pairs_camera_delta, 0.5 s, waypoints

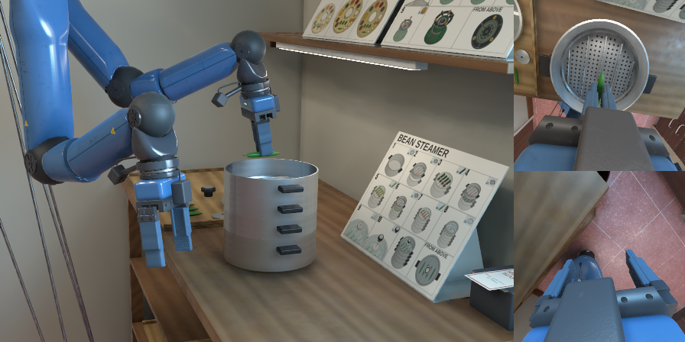R -142 131 1141, 12 99 11, -32 14 -94, 94. L 16 -49 1541, 16 95 28, 33 22 -92, 11. Base. Camera 559, 1 -97 -23

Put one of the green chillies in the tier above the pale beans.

R: position x=+0 y=+0 z=+0 | L: position x=+36 y=+29 z=-45 rotation rx=+0.1 ry=-0.1 rz=+0.2 grip=-1 | base forward=+0 left=+0 turn_left=+0.0
